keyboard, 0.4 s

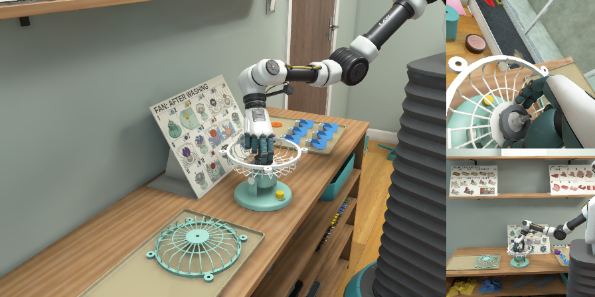R 102 498 1044, -1 100 0, 9 0 -100, 56, tips 15 11 124, 24 82 125, 6 83 125, -10 40 66, -21 39 59. Base. Camera 627, -1 41 91, 100 2 0

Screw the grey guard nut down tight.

> s1 q15 x1
